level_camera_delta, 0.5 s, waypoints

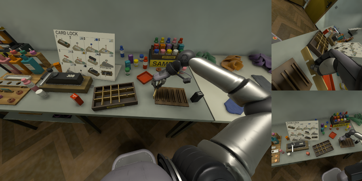R 122 404 343, 1 100 0, -100 1 -1, 0, tips 15 35 103, 14 45 105, 4 42 104, -8 32 49. Base. Head -13 52. Camera 492, 0 78 62, 100 0 0

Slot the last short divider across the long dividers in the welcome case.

R322502503500481500500t501524487i503485493m499489493r500500500 B500500500
